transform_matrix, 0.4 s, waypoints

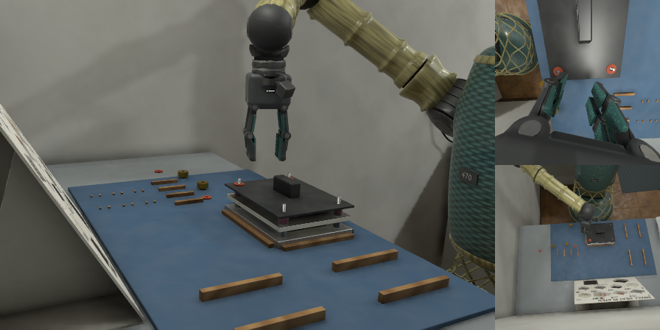R 667 -19 122, -1 0 -100, 99 -15 -1, 45. Base. Camera 991 931 342, -28 -93 -24, -96 28 3
matrix: 0.151 0.989 -0.009 0.667 0.989 -0.151 0.001 -0.019 0.000 -0.009 -1.000 0.122; gripper: 0.045
base: 0.000 0.000 0.000

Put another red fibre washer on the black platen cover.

matrix: 0.596 0.803 -0.008 0.734 0.803 -0.596 -0.005 -0.069 -0.009 -0.003 -1.000 0.122
